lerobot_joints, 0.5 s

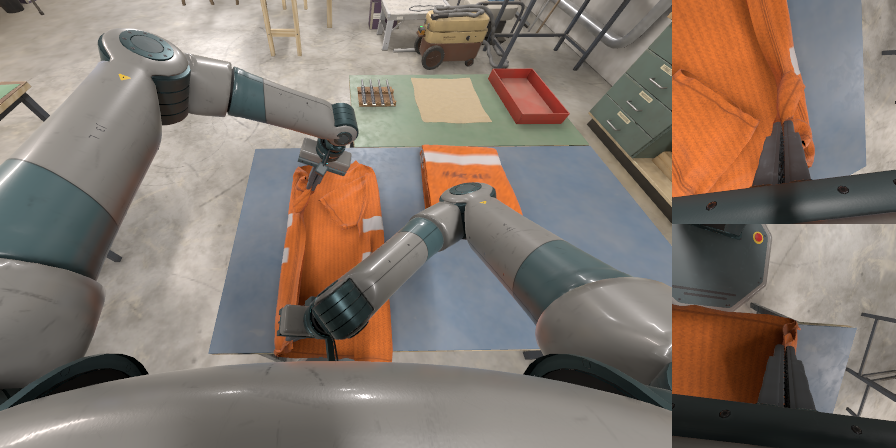R joints 59 9 -109 139 35 -80 132, 226 100 871, 0 43 -90, -1 90 43, 2. L joints 92 8 -118 85 81 -79 74, 647 75 906, 15 33 -93, 8 94 34, 3. Torso joints 790. Base. Head 0 57. Camera 126 0 1501, 54 0 -84, 0 -100 0
{"right_j1.pos": 58.5, "right_j2.pos": 8.9, "right_j3.pos": -109.0, "right_j4.pos": 139.1, "right_j5.pos": 35.2, "right_j6.pos": -80.4, "right_j7.pos": 131.7, "right_grip.pos": 2, "left_j1.pos": 91.8, "left_j2.pos": 8.2, "left_j3.pos": -118.1, "left_j4.pos": 85.3, "left_j5.pos": 81.1, "left_j6.pos": -79.5, "left_j7.pos": 73.8, "left_grip.pos": 2, "t1.pos": 790.0, "forward.pos": 0.0, "left.pos": 0.0, "turn_left.pos": 0.0, "pan.pos": 0.0, "tilt.pos": 57.2}

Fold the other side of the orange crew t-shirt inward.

{"right_j1.pos": 55.4, "right_j2.pos": 20.8, "right_j3.pos": -112.9, "right_j4.pos": 142.3, "right_j5.pos": 23.4, "right_j6.pos": -69.5, "right_j7.pos": 127.4, "right_grip.pos": 0, "left_j1.pos": 89.1, "left_j2.pos": -4.1, "left_j3.pos": -120.9, "left_j4.pos": 74.8, "left_j5.pos": 81.1, "left_j6.pos": -82.7, "left_j7.pos": 62.2, "left_grip.pos": 0, "t1.pos": 790.5, "forward.pos": 0.1, "left.pos": 0.0, "turn_left.pos": 0.0, "pan.pos": 0.0, "tilt.pos": 57.2}
